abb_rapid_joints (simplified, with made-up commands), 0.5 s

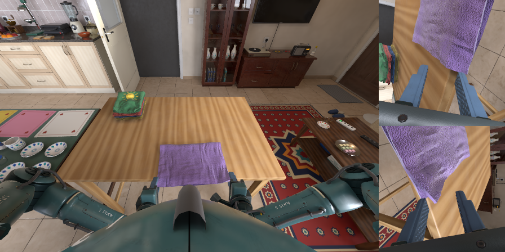R joints 51 40 -123 117 -26 -90 30, 366 -177 851, 86 -7 -51, 51 1 86, 40. L joints 48 34 -122 117 -28 -94 30, 344 137 851, 86 3 -50, -50 -2 -87, 40. Torso joints 499. Base. Head 0 45. Camera 110 0 1429, 71 0 -71, 0 -100 0
T_ROB_R: MoveAbsJ [51.3,40.0,-123.2,117.1,-25.7,-90.2,29.6], v10, fine, tool0;
T_ROB_R: g_MoveTo 40.1;
T_ROB_L: MoveAbsJ [47.6,34.4,-122.5,117.0,-27.6,-94.5,29.7], v10, fine, tool0;
T_ROB_L: g_MoveTo 39.9;
Set_torso [499.1];
Set_base [0.0,0.0,0.0];
Set_head [0.0,45.1];

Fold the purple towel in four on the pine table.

T_ROB_R: MoveAbsJ [51.6,42.3,-123.7,120.9,-25.7,-90.9,28.6], v40, fine, tool0;
T_ROB_L: MoveAbsJ [47.5,36.1,-122.9,120.4,-27.9,-95.7,28.8], v40, fine, tool0;
Set_base [0.1,0.2,0.0];
